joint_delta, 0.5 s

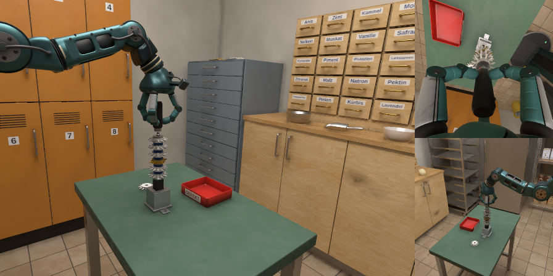R joints -3 36 74 -8 -71 -169, 637 13 256, 0 0 -100, -99 14 0, 22, tips 0 -20 135, 16 9 135, -17 10 135. Torso joints 812. Base. Camera 323 -637 391, 59 77 -23, 80 -60 4

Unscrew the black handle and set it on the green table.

R500513532501454496485t500509494i488493491m514492489 B500500500
